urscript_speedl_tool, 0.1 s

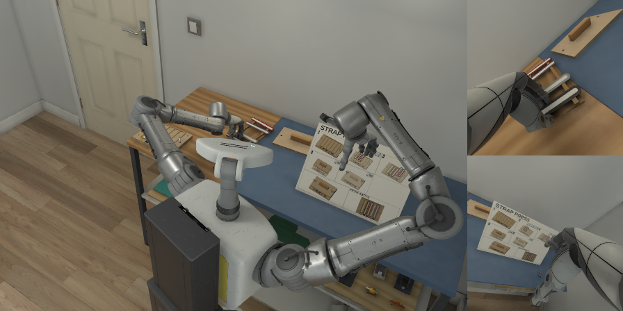R 413 854 1008, -1 100 -1, 77 1 64, 104, tips 9 -10 133, 25 112 135, 7 113 135, -11 113 131. L 56 1234 1580, 2 100 2, -66 3 -75, 24, tips 15 -31 134, 26 -72 136, 7 -70 135, -10 -44 70. Base. Camera 1258, 2 65 76, 100 -4 0

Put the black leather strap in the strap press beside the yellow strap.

speedl(in_tool([0.000, 0.000, 0.000, 0.00, 0.00, 0.00]), a=5) # right
rq_move(0) # right
set_thumb([0.000, 0.000, 0.000]) # right
set_index([0.000, 0.000, 0.000]) # right
set_middle([0.000, 0.000, 0.000]) # right
set_ring([0.000, 0.000, 0.000]) # right
speedl(in_tool([0.002, -0.004, -0.048, 0.00, 0.00, 0.00]), a=5) # left
rq_move(204) # left
set_thumb([0.000, 0.000, 0.000]) # left
set_index([0.000, 0.000, 0.000]) # left
set_middle([0.000, 0.000, 0.000]) # left
set_ring([0.000, 0.000, 0.000]) # left
set_base([0.000, 0.000, 0.00])
